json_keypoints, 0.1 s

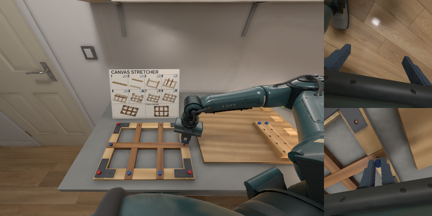R 370 -241 885, 0 0 -100, -57 -82 0, 13. L 21 369 402, 1 -1 -100, -1 100 -1, 110. Base. Head -20 39. Camera 110 -29 1342, 73 -27 -63, -34 -94 0
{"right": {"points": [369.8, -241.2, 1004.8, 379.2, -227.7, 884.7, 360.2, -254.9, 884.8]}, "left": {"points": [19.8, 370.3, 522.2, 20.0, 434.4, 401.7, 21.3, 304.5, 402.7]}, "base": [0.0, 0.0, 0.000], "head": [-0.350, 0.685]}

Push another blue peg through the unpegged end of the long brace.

{"right": {"points": [369.8, -241.6, 1001.7, 375.3, -233.5, 881.7, 363.7, -250.1, 881.8]}, "left": {"points": [19.8, 370.3, 522.2, 20.0, 434.4, 401.7, 21.3, 304.4, 402.7]}, "head": [-0.347, 0.686]}
